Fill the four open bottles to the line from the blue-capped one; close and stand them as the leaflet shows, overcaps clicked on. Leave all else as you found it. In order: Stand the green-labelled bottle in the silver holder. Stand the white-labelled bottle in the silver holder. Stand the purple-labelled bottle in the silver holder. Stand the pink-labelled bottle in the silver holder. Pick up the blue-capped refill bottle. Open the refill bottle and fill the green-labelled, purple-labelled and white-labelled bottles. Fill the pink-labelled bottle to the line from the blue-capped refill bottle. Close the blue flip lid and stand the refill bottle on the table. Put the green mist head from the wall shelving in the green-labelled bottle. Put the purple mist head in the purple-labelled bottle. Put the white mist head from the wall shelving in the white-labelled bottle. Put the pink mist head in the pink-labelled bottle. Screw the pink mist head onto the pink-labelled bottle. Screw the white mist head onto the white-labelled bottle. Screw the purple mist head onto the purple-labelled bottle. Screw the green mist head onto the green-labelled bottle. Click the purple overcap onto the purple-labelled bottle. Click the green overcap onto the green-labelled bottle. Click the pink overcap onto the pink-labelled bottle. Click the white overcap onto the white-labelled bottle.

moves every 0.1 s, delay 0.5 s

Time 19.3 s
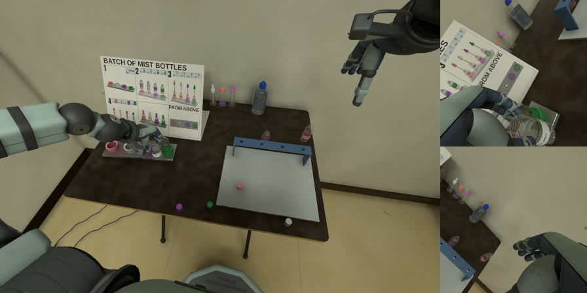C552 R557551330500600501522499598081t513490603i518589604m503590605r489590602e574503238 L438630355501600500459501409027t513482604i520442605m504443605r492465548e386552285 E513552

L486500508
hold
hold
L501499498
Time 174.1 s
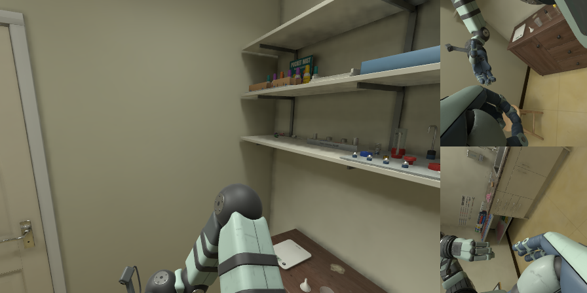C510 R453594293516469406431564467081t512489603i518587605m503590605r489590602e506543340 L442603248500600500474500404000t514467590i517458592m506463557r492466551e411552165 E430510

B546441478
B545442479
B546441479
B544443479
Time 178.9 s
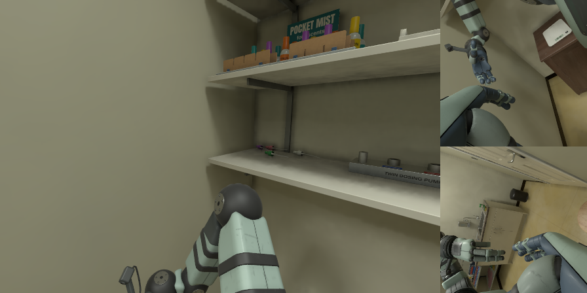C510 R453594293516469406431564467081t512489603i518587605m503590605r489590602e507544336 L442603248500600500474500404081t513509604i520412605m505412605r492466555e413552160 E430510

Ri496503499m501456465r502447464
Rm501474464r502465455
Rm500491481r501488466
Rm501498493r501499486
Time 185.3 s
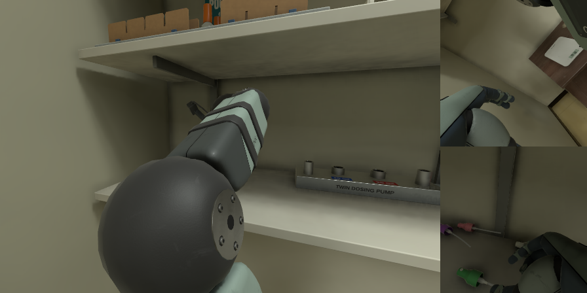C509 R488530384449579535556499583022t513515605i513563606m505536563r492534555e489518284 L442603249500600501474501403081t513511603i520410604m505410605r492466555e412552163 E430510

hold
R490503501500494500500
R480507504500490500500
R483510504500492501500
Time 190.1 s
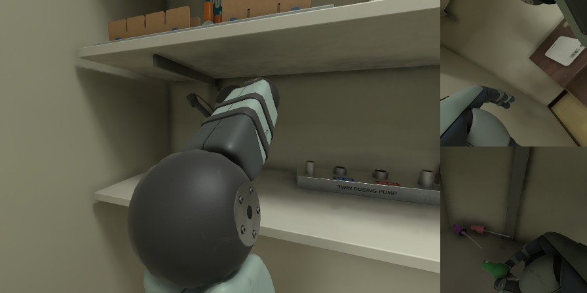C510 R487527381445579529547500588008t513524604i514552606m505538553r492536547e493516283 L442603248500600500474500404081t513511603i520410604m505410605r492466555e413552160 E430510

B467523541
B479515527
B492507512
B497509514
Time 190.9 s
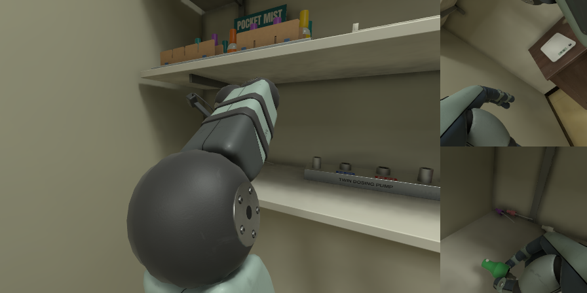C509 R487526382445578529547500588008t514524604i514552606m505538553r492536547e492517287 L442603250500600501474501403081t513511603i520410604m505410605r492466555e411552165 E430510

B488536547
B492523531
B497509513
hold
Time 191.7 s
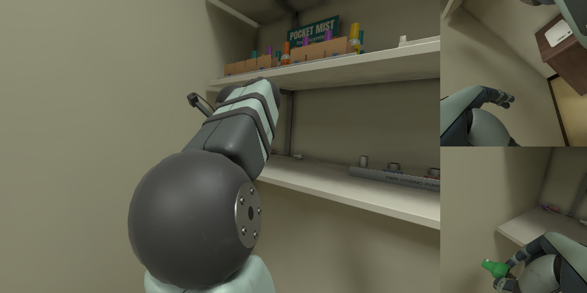C509 R487526383446578530547499588008t514524604i514552606m505538553r492536547e494517289 L443603250500600501474501404081t513511603i520410604m505410605r492466555e413552167 E430510

hold
R502502504500500500500
hold
hold
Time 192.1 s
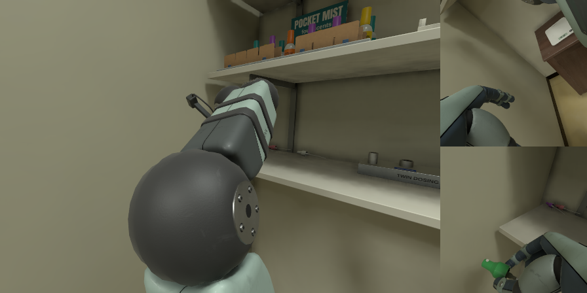C510 R487528381445579528547501588008t514524604i514552606m505538553r492536547e493516279 L442603247500600499474499403081t513511603i520410604m505410605r492466555e412552157 E430510

R496515501495497500500
R490530500491494500500
R484544501487492500500
R481553501483490500500
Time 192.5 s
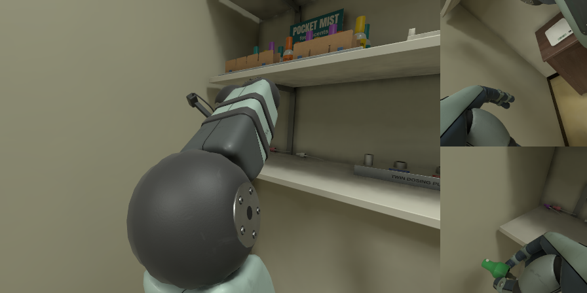C509 R487527381445579529547500588008t514524604i514552606m505538553r492536547e493517284 L442603249500600500474500403081t513511603i520410604m505410605r492466555e413552162 E430510

R479559498481488500500
R479559494481487501500e497507527
R479556488481487501500
R478554481481487502500
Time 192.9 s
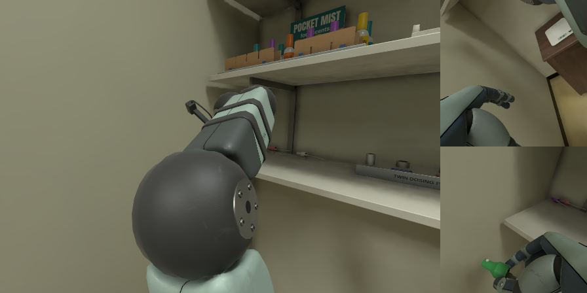C510 R485534382444580521543506590008t514524604i514552606m505538553r492536547e493517285 L442603248500600500474500404081t513511603i520410604m505410605r492466555e413552160 E430510

R478553475481486503500
R478551470480485503500
R478549464479483504500
R478546460479483505500e503510524
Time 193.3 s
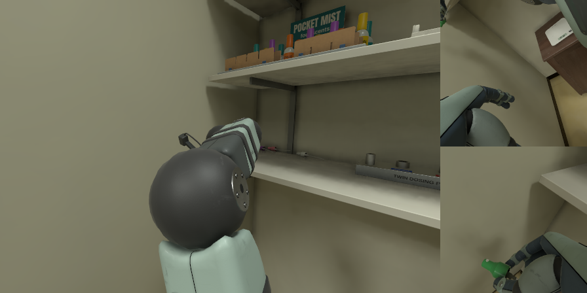C510 R475559380443582489528531591008t514524604i514552606m505538553r492536547e493519295 L442603248500600500474500403081t513511603i520410604m505410605r492466555e413552160 E430510

R480539458480484506500e505510522
R482532455480484507500e508510522
R483526451480483508500e507511522
R484521449480483509500e508512522
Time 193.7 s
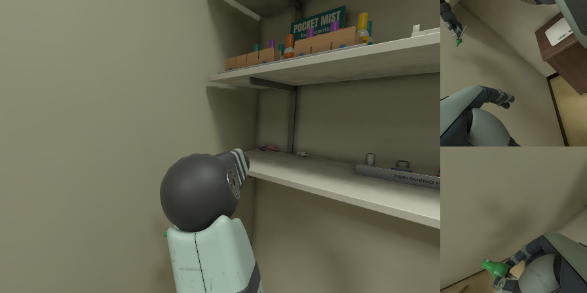C510 R464585367448569450505561579008t514524604i514552606m505538553r492536547e492523308 L442603248500600500474500404081t513511603i520410604m505410605r492466555e413552160 E430510

R487514450481484509500e509512521
R490508450482484510500e508513519
R492503450482484511500e511514520
R494498450482484512500e510515520
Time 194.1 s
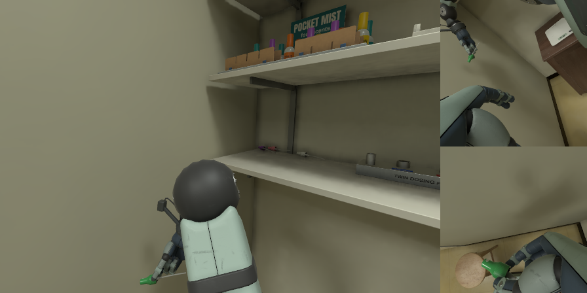C510 R457599350457548424484579559008t514524604i514552606m505538553r492536547e494526314 L442603248500600500474500403081t513511603i520410604m505410605r492466555e413552160 E430510

R497492452482485513500t501515496e511515519
R500488455483486514500e512516519
R503483457483486515500
R505480459483487515500e508518516
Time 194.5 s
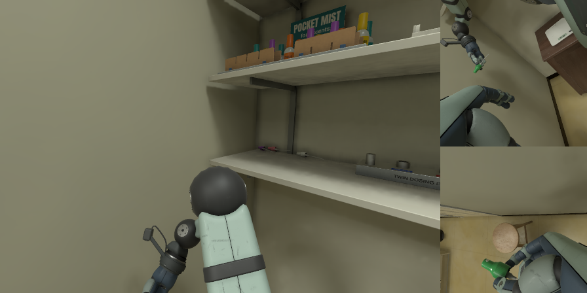C510 R451605328474518405461588527008t514524604i514552606m505538553r492536547e497531323 L442603248500600500474500403081t513511603i520410604m505410605r492466555e413552160 E430510

R506482468487489513500e511517514
R505486479492493509500e509512510
R504492489496497505500
hold
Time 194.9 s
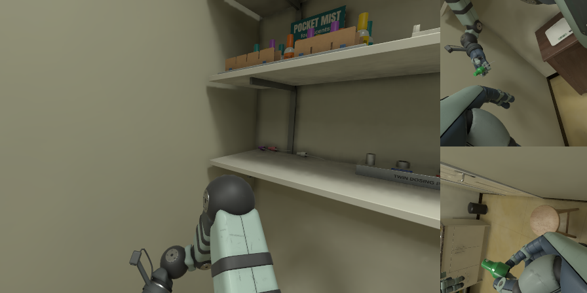C510 R450602308496489401443582493008t514524604i514552606m505538553r492536547e502538331 L442603248500600500474500403081t513511603i520410604m505410605r492466555e413552160 E430510

hold
hold
hold
hold
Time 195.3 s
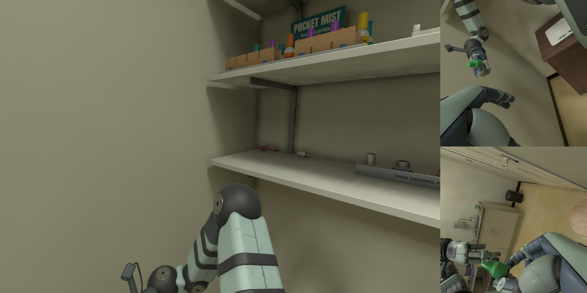C510 R453594295515470406432566468008t514524605i514552606m505538553r492536547e507544337 L442603248500600500474500404081t513511603i520410604m505410605r492466555e413552160 E430510

R500500497
hold
hold
hold
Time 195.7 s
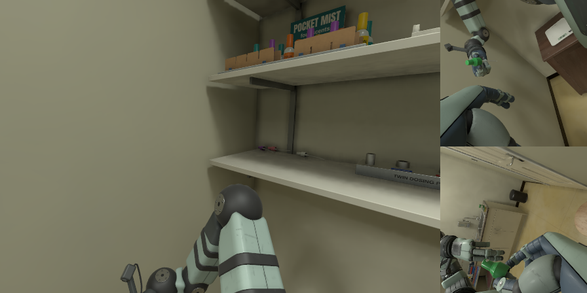C510 R453594294516470406431564467008t514524605i514552606m505538553r492536547e507544337 L442603248500600500474500404081t513511603i520410604m505410605r492466555e413552160 E430510

L501491510504492493500t500497501i500507501m500504500
L501483522507485487500t500493501i500509501m500507500
R500499499 L501479529508481483500t500490501i500508501m500505500
L501478532509479481500t500494500i500505500m500505500
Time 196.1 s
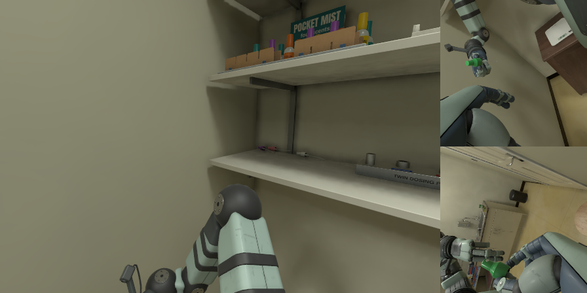C510 R453594294516470406431564467008t514524605i514552606m505538553r492536547e506544337 L442603248500600500474500403081t513511603i520410604m505410605r492466555e413552160 E430510

L501478532510478481500t500496500m500505500
L502477531511478481500t500493501i500505500m500505500
R502499498500499500500 L503477531510478481500t500499500i501500500e495503517
L503478531510478481500i500499500m500501500
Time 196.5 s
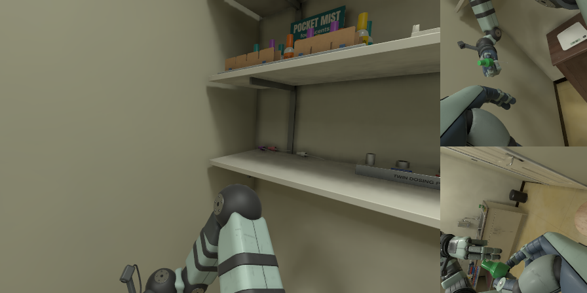C510 R453594294516470406431564467008t514524605i514552606m505538553r492536547e506544337 L443600253509599505485507401080t513508604i520417605m505414605r492466555e412552161 E430510

R501500499500500500500 L503479530510479482500
L502481526509481484500
L502488515506488490500
hold
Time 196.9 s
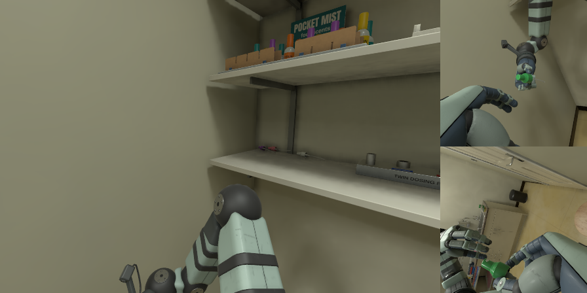C510 R453594294516469406431564467008t514524605i514552606m505538553r492536547e506544337 L444588270534590528525520405064t513498605i520423605m505421605r492466555e410553169 E430510

L501499498
R500499497 L500499497500500500500
hold
L502501499t500498500i500502500m500502500
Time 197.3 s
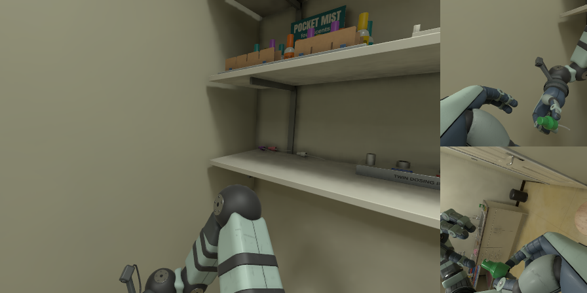C510 R453594294517469406431564467008t514524605i514552606m505538553r492536547e506544337 L445581282543576548554521418066t513500604i520422605m505421605r492466555e410552175 E430510

L505505502499501499500t500494500i500506500m500505500
L508509505498502498500m500505500
L509511506498502498500t500495500i500506500m500505500
Rt500516495 L508511506498502498500t500495500i500506500m500505500
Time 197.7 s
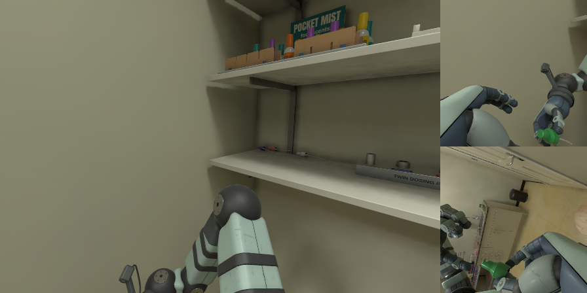C510 R453594294517469406431564467008t514524605i514552606m505538553r492536547e506544337 L445579284544574552558521421066t513500604i520422605m505421605r492466555e411552176 E430510

L508510505498502498500t500495500i500506500m500505500
L508509504498502499500t500495500i500505500m500505500
L508508504499501499500t500495500i500505500m500505500
L507508504t500496500i500505500m500505500
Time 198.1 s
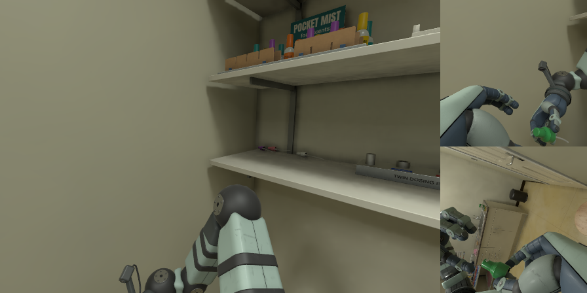C510 R453594294517469406431564467008t514524605i514552606m505538553r492536547e506544337 L446582285546574550557519420057t513496604i520426605m505425605r492466555e410552178 E430510

L506507503t500496500i500505500m500505500
L505506502t500496500i500505500m500505500
L504504501500500500500t500496500i500504500m500505500
L503503501t500496500i500504500m500505500
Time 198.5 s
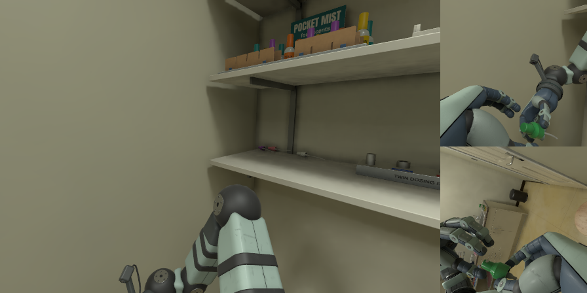C510 R453594294517469406431564467008t513524604i514552606m505538553r492536547e506544337 L450586288549574546555515418046t513490604i520433605m505431605r492466555e410553183 E430510

L502502500t500496500i500504500m500505500e498505504
Lt500496500i500504500m500505500
L501499498t500496500i500504500m500505500
Lt500496500i500505500m500505500
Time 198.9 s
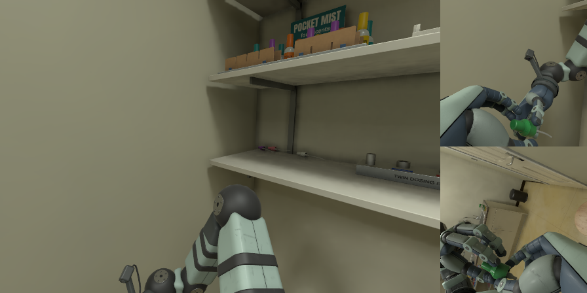C510 R453594294517469406431564467008t513524604i514552606m505538553r492536547e506544337 L452590290549574546555514418033t513485604i520440605m505438605r492466555e410554187 E430510

Lt499496500i500505500m500505500
Rt503515495 Lt499495500i500501500m500505500
Lt500499500i500501500m500501500
Lt501493498i499504499m500503498r500500499
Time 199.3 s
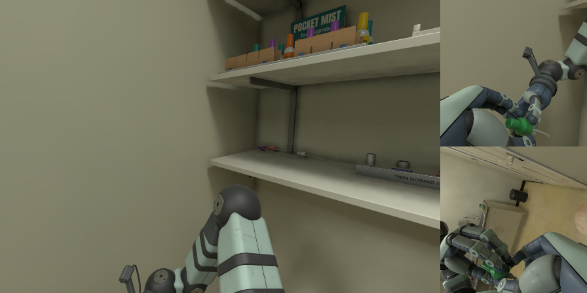C510 R453594294517469406431564467008t513524604i514552606m505538553r492536547e506544337 L453591291550574545555514418025t513481604i520444605m505443605r492466555e409555188 E430510

Lt501487496i499508498m500506497r500500497
Lm500506497
Li499509497m500507497
Lt501488497r500500498
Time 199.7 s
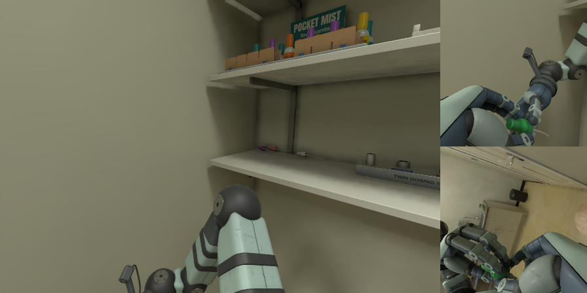C510 R453594294517469406431564467008t513524604i514552606m505538553r492536547e506544337 L453590290550574546555514418017t513478605i520448606m505448606r492466555e410555188 E430510

Lr500500498
Lr500500498
hold
Lr500500498
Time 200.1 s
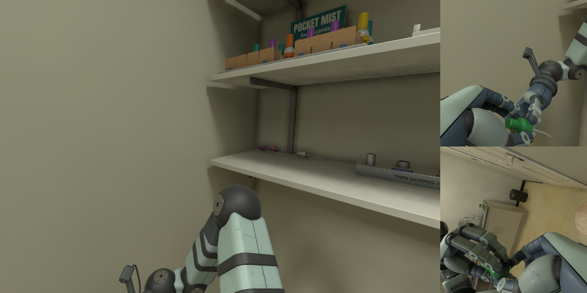C510 R453594294517469406431564467008t514524604i514552606m505538553r492536547e506544337 L453590290550574546555514418015t513475604i520448606m505448605r492466553e410555188 E430510

L501499497
hold
Lr500499499
Lt502486496m499508497r500499499
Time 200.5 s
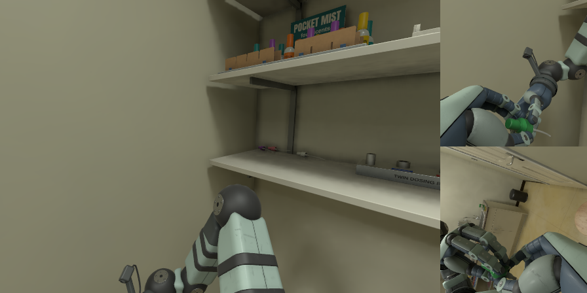C510 R453594294517469406431564467008t514524604i514552606m505538553r492536547e506544337 L453590290550574546555514418015t513476604i520449605m506449605r492466550e410555188 E430510

Lt502484495i498509497
Lt502482494i498510496m499509496r500499499
Rt501508498i501492497
Rt499500500i500499500 Lr500499499
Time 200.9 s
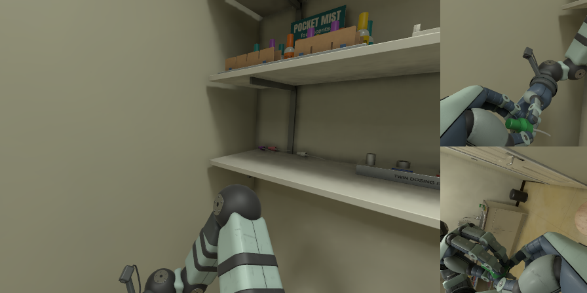C510 R453594293517469406431564467008t514524604i514552606m505538553r492536547e506544337 L453590290550574546555514418015t513476604i520449605m506449605r492466549e410555187 E430510

Rt500499500i500501500 Lm500509496r500499499
hold
Rt500499500i500500499
Ri500501500
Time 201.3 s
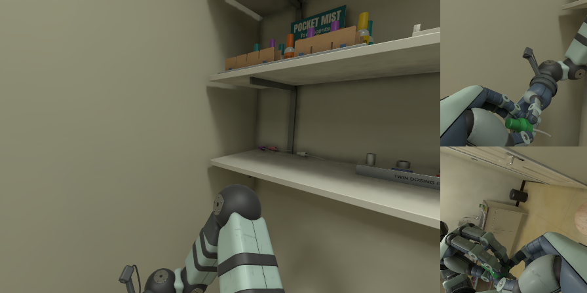C510 R453594293517469406431564467008t514524604i514552606m505538553r492536547e506544337 L453590290550574546555514418014t513475604i520449605m505449605r492465548e410555187 E430510

Rt500495500i500505500
Rt500492500i500509500m500499504r500499504
Rt499494500i499508500m500500505
Rt499497500i499504500m500500505r500499505
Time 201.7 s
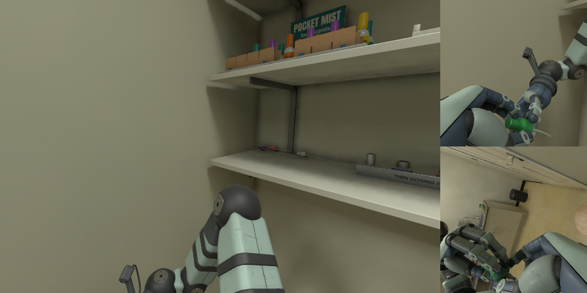C510 R453594294517469406431564467011t514522604i514554606m505538553r492536547e506544337 L453590290550574546555514418014t513475604i520449605m505449605r492464547e410555187 E430510

Rt499500500m500500505r500499504
Rm500499504r500499504
Rm500499503
R501500499m500500502
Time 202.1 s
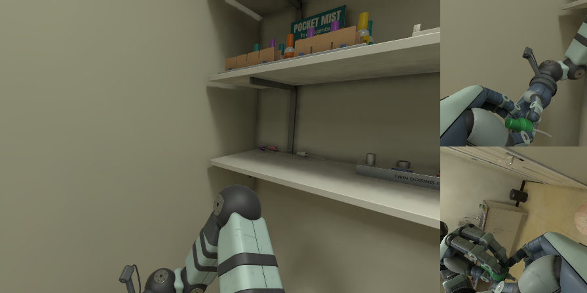C510 R453594294517469406431564467020t514516605i514561606m505537555r492535549e506544337 L453590290550574546555514418014t513475604i520449605m505449605r492464547e410555187 E430510

hold
R501499499
R501499499
hold
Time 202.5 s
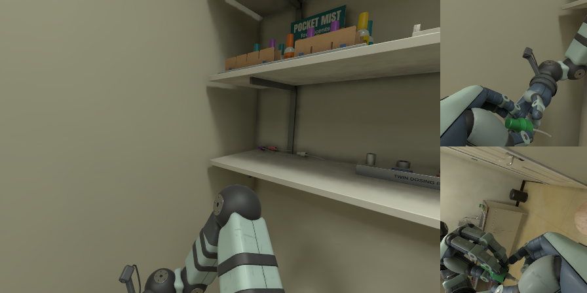C510 R453594294517469406431564467022t513515605i513563606m505537560r492534554e506544337 L453590290550574546555514418014t513475604i520449605m505449605r492464547e410555187 E430510

R500502505 L496494493
R498505515 L488483485
R497507520 L485482477498504503500
R497507519 L488491471496511510500
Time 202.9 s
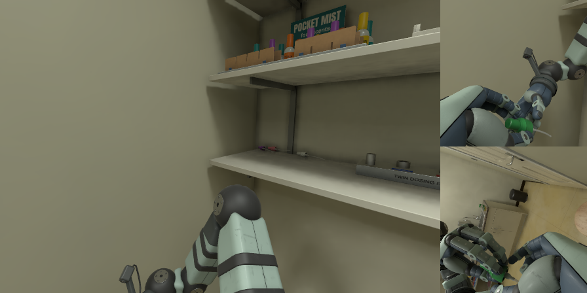C510 R453594294517469406431564467022t513515605i513563606m505537562r492533555e506544337 L453590290550574546555514418014t513475604i520449605m505449605r492464547e410555187 E430510

R498505514e509518511 L492503468494517516500
R499502506 L495512466493521519500
R501499500 L498517465492522520500e500502481
L498519464492522520500
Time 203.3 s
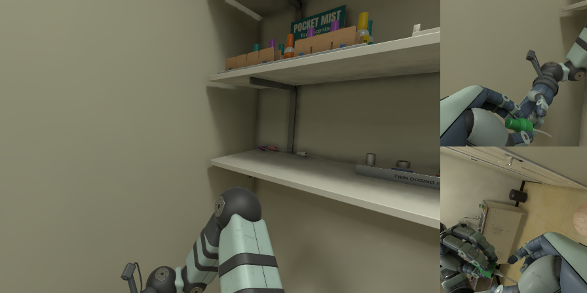C510 R452596299517469406431564467022t513515605i513563606m505537562r492533555e507549340 L449586286549574545554514417014t513475604i520449605m505449605r492464547e409554180 E430510

L498519464493522520500
L498519464493522521500
L499519466493521520500
L500517469493519518500
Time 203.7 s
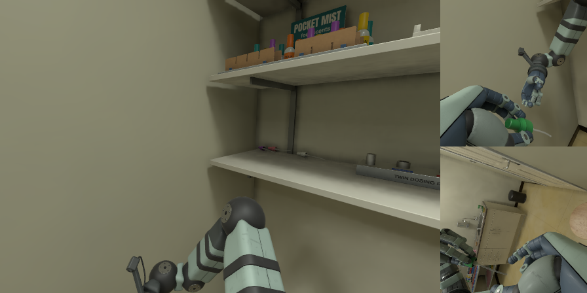C510 R451598304517469406431564467022t513515605i513563606m505537562r492533555e510553343 L446588274541586529532516407014t513475604i520449605m505449605r492464547e410553172 E430510

L500512476494514513500
L500506488497507507500
hold
hold
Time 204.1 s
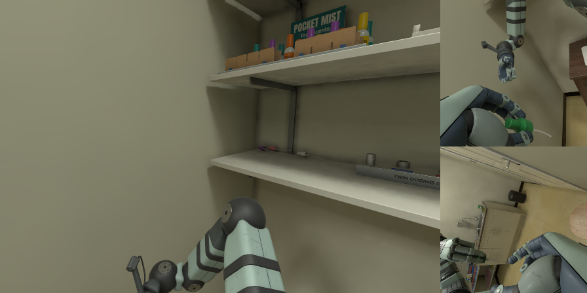C510 R451597304516469406431564467022t513515605i513563606m505537562r492533555e510553343 L444598257515599507491509401014t513475604i520449605m505449605r492464547e412552163 E430510

hold
L501499498
hold
hold
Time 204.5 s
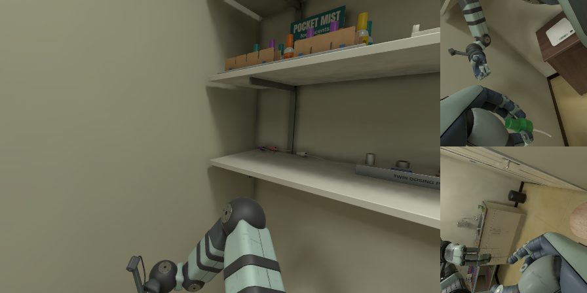C510 R451597304516469406431564467022t513515605i513563606m505537562r492533555e510553343 L442603249499600500474500403014t513475604i520449605m505449605r492464547e413550161 E430510

R501499498
R501499498
hold
R501499498
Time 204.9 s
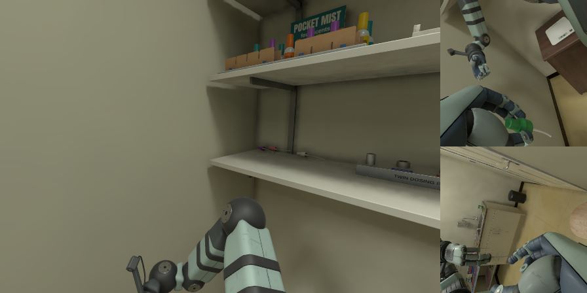C510 R451597304516469406431564467022t513515605i513563606m505537562r492533555e510553343 L442603249500600500474499403014t513475604i520449605m505449605r492464547e414550161 E430510

R501500499501500499500
R499505504504503496500
R496510511508506492500
R494515520512509487500
